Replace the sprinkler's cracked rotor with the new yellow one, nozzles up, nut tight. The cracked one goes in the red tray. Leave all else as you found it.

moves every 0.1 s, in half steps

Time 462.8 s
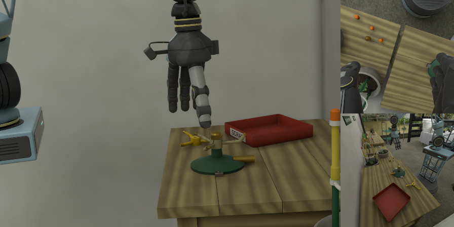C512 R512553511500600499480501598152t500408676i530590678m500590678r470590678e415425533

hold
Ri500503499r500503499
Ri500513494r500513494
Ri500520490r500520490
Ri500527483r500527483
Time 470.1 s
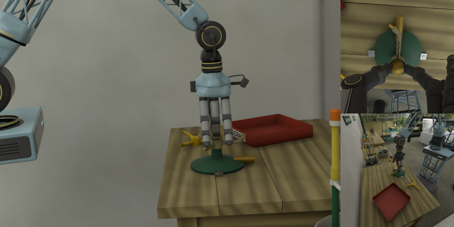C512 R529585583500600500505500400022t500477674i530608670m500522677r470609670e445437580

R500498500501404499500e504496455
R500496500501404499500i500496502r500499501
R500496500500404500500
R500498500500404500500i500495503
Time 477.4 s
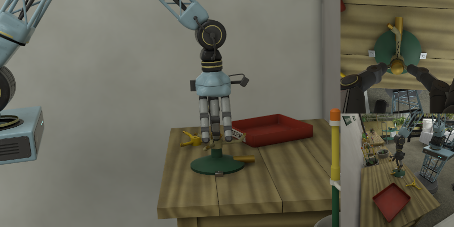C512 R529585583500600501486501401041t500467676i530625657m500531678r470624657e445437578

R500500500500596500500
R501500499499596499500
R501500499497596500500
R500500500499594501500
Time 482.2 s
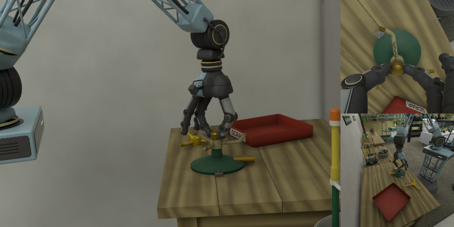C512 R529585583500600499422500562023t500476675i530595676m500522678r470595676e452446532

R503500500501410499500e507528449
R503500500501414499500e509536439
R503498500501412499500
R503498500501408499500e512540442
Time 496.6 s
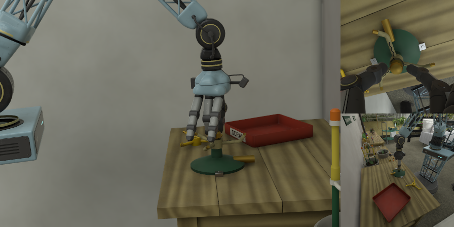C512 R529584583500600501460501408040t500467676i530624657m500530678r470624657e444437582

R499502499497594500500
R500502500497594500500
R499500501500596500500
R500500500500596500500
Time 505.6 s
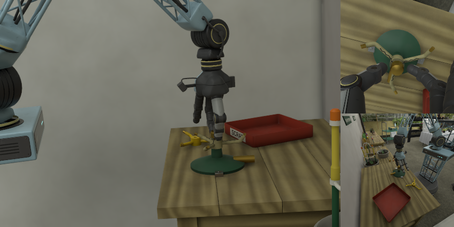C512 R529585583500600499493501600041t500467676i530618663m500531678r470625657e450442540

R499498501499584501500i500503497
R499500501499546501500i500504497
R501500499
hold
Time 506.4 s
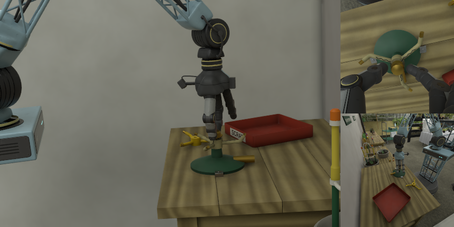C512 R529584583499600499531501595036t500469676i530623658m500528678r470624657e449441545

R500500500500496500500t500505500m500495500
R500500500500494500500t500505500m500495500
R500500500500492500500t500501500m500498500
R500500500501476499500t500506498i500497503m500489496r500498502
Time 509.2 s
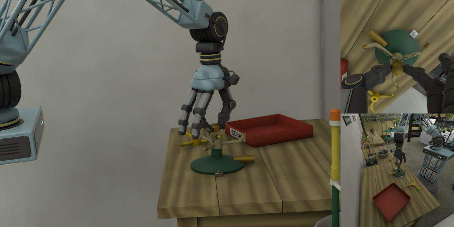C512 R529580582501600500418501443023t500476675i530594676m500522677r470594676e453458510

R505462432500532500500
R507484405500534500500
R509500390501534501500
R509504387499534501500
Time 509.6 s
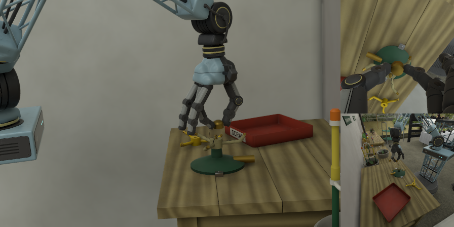C512 R530574563501600501406501467023t500476675i530594676m500522677r470594676e444454504

R506518395499532501500
R506538407500528500500
R505570438500518500500e511532471
R502594470e532544478
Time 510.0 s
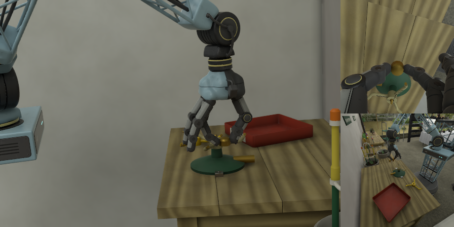C512 R531582544500600501401500487023t500476675i530594676m500522677r470595676e441457498

R500600497499502499500e543546490
R500592503
R499568501
R499546501
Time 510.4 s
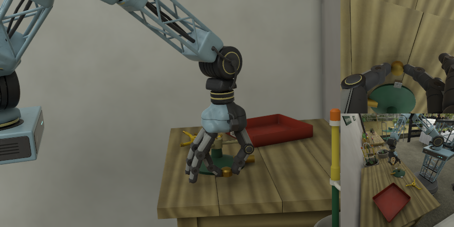C512 R532600543500600500401501488023t500476675i530594676m500522677r470595676e449466496

R499526501
R499518501
R500510500
hold
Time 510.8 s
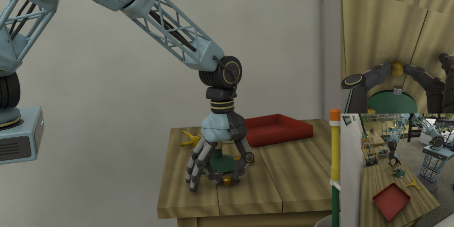C512 R532606543501600500401501487023t500476675i530594676m500522677r470595676e451468496

hold
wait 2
R500502500
hold
R500502500
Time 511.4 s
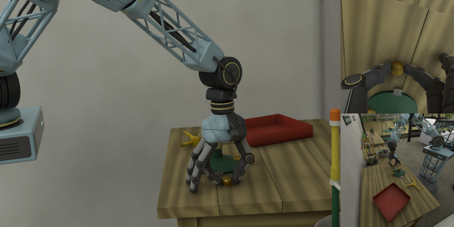C512 R532607543501600500401501487023t500476675i530594676m500522677r470595676e451468496

hold
hold
R500502500
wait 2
Rt500509497m500486495
R500502500500498500500t500499500m500499500
Rm500501500
R500502500500502500500
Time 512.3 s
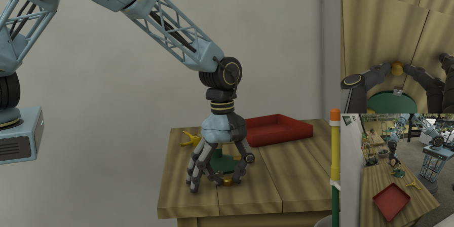C512 R532607543501600500401501486026t500474676i530594676m500523678r470595676e451468496

Rt500500499m500501500
R499498501t500499500i500502499m500501500r500502499
R499484501t500495500i500504498m500505500r500504498
R500466500t500490500i500516492m500510500r500516492
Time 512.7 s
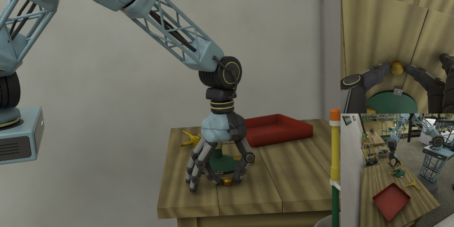C512 R532606543501600500401501488030t500472675i530596676m500525678r470596675e451467496

R499440499t500488500i500517491m500512500r500520489
R499420499t500492500i500516490m500508500r500516490
R500402503501502501500i500513490r500514490e462460506
R500400508500510503500i500512491r500510492e463458513
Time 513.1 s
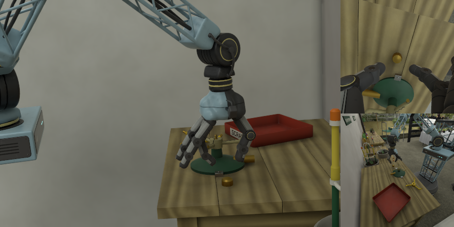C512 R532589543501600500401501488051t500462676i530616664m500536678r470617663e444459497

R499418531500538503500i500508493e476450539
R497438558499568501500i500505496r500502498e489446565
R496466569499582501500r500505496e502452575
R496490566501584501500
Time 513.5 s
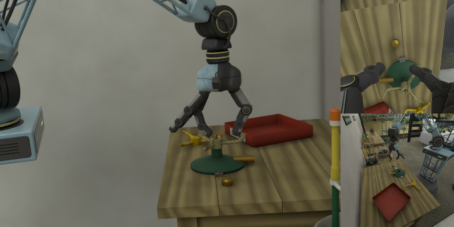C512 R531576552501600499403501523052t500462676i530625657m500536678r470621661e441448509

R495500565501582501500r500503497
R495500565500580500500
R494500566499580501500
R495500565500580503500
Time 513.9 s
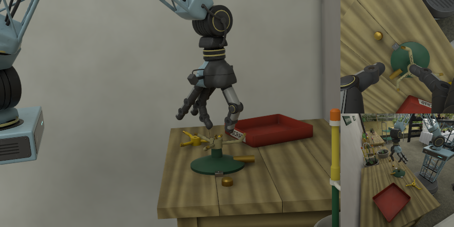C512 R530576566501600499434501575052t500462676i530625657m500536678r470625657e443442525

R496500566500580500500
R495514562500576500500
R494536555500568500500e527504546
R499552537500548500500
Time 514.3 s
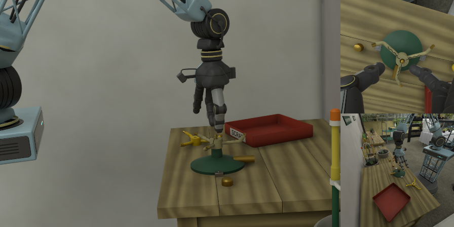C512 R529578579500600499486501599052t500462676i530625657m500536678r470625657e447441538

R498550516500522500500
R498540504
R499532499
R500522500
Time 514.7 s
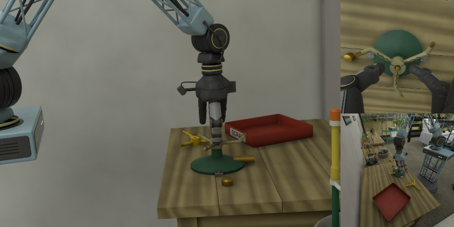C512 R529588583500600499501501600052t500462676i530625657m500537678r470625657e453444540

hold
hold
hold
R499502501t500503500m500497500
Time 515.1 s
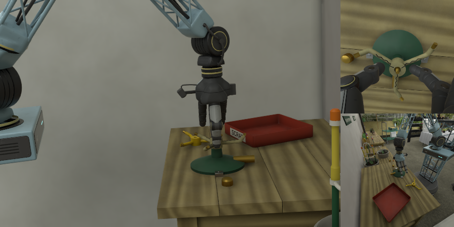C512 R529590583500600499501501600052t500462676i530625657m500537678r470625657e453445540

R499504501t500507500m500494500
Rt500510500m500491500
R500502500t500510500m500489500
Rt500506499i500499501m500491498r500498502
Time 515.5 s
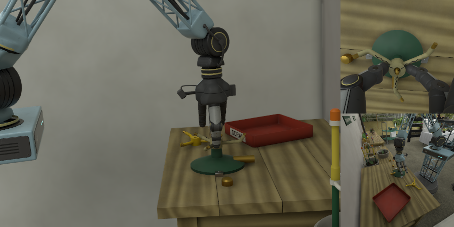C512 R529590583500600499501501600033t500471676i530625657m500527678r470625657e453445540

Rt500515495i500496504m500478492r500493506
Rt500516495i500491508m500476491r500493506
Rt500511497i500491507m500483495r500492506
Rt500512497i500492506m500483495r500492506
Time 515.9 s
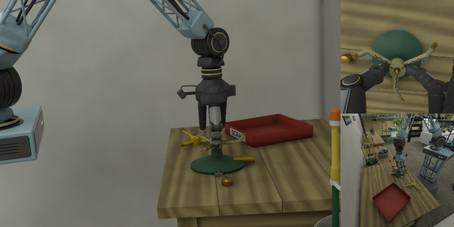C512 R529590583500600499501501600030t500472675i530616665m500526677r470616664e454445540

R500496500i500492506r500492506
R500484500i500492505m500482494r500492505
R500470500i500492505r500492505
R500458500r500492505
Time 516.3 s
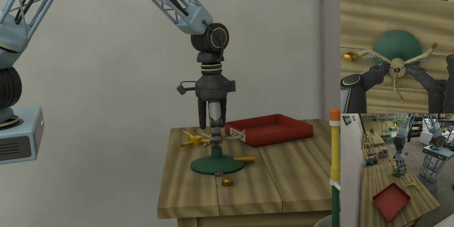C512 R529586583500600499501501600030t500472675i530606671m500526677r470606670e452443540

R501452499t500513496i500494504m500480493r500492505
R506444503500504500500t500516495i500494503m500475491r500492504
R510440510500508500500t500519493i500496502m500471488r500495502
R531450536501514501500t500521492m500467486r500497501
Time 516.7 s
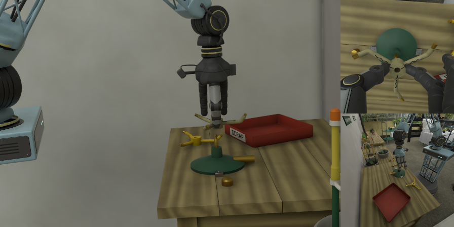C512 R530574584500600499505501600029t500473675i530600674m500525677r470598675e446439541

R553470563501518501500t500524490i500497501m500464483r500497501
R568490579499518501500t500526489m500460481
R568498581499518501500i500497501
R568504584500518500500i500497501e561548544
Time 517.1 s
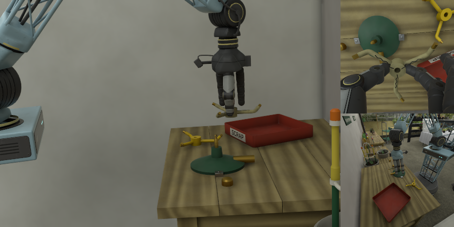C512 R544572601499600499519501598029t500473675i530597675m500525677r470595676e456445550

R570510583500518497500e561550547
R570516583500516497500
R567518583501516499500
R567526580500518500500
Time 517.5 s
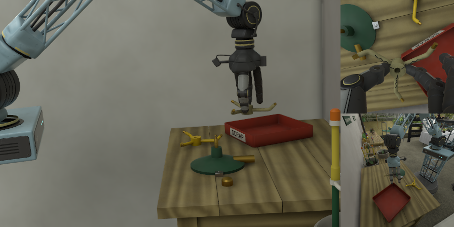C512 R559575619499600500532501595029t500473675i530595676m500525677r470595676e469457561

R568530579499518499500
R567532580500516497500
R565530578500516497500
R563530573500516497500
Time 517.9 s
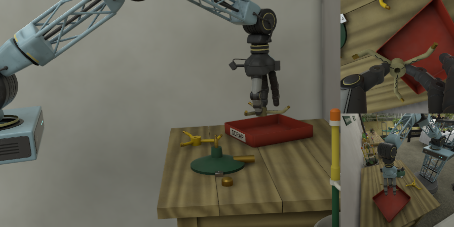C512 R573582636499600499543502590029t500473675i530595676m500525677r470595676e481473576

R557528570501514499500
R544520552501512499500
R530512532500508497500
R514504515
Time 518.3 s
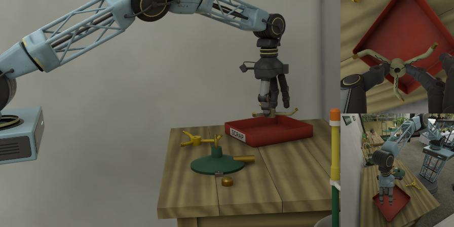C512 R581585646499600499550501586029t500473675i530595676m500525677r470595676e486487587

R504502504
hold
hold
R490510498501488499500
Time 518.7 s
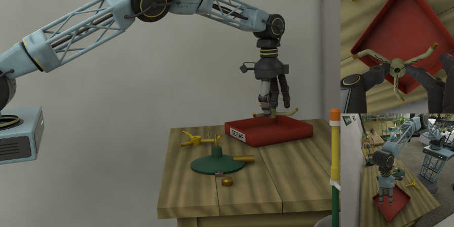C512 R581586646500600499549501587029t500473675i530595676m500525677r470595676e487487588

R480526497501478499500
R482550498500482500500
R490568501500490500500e513526493
R496566501
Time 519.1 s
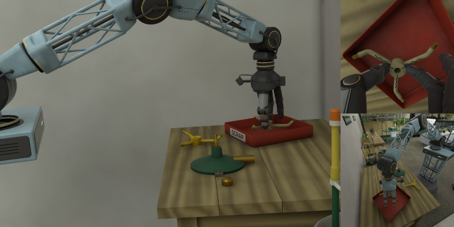C512 R578596646500600499539501592029t500473675i530595676m500525677r470595676e488489586

R499546499
R499528499
R500522500
R500510500
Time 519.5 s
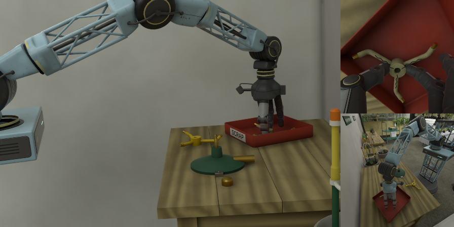C512 R578603646500600500539500592029t500473675i530595676m500525677r470595676e489492586

hold
hold
R500504500499498501500t500513496m500479493
Rt500501500m500499500
